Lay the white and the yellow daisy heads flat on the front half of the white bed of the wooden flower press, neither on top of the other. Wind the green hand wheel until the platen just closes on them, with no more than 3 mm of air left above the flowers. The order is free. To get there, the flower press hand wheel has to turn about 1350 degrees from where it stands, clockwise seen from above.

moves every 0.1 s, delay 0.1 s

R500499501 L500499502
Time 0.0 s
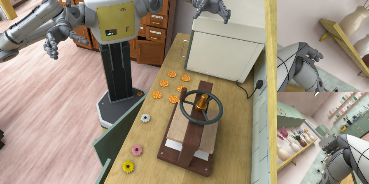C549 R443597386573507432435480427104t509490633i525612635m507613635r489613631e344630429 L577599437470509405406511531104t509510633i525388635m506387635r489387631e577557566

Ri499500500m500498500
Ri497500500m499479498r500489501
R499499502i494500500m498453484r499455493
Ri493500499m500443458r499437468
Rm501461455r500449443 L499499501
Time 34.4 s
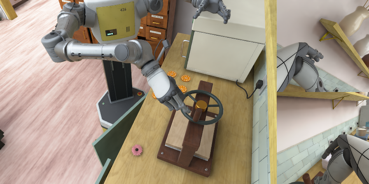C549 R540626343569571488501483402034t513516634i516584635m507547580r489543571e424609404 L577599437470509405406511531104t509510633i525388635m506387635r489387631e577557566

hold
hold
hold
hold
hold
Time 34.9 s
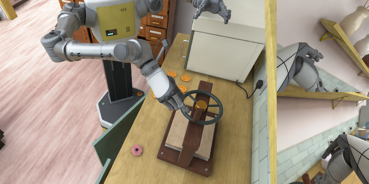C549 R540626343569572488501483401032t513518634i516584635m507547580r489543571e423609404 L578599437470509405406511531104t509510633i525388635m506387635r489387631e577557566

hold
R498499502
hold
hold
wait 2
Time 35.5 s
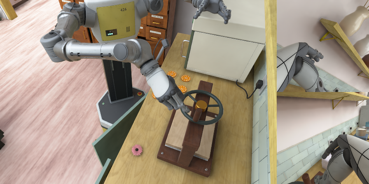C549 R539626344569572488501483401032t513518634i516584635m507547580r489543571e423609404 L578599437470509405406511531104t509510633i525388635m506387635r489387631e577557566

hold
hold
hold
hold
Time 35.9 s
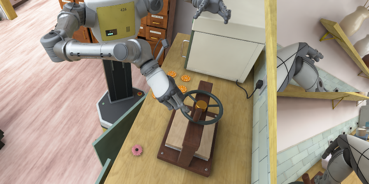C549 R539626344569572488501483401032t513518634i516584635m507547580r489543571e423609404 L578599437470509405406511531104t509510633i525388635m506387635r489387631e577557566

hold
hold
hold
hold
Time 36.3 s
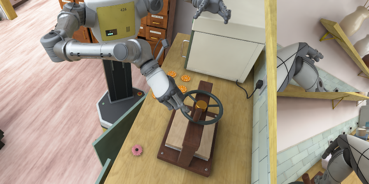C549 R539626344569572488501483401032t513518634i516584635m507547580r489543571e423609404 L578599437470509405406511531104t509510633i525388635m506387635r489387631e577557566

done
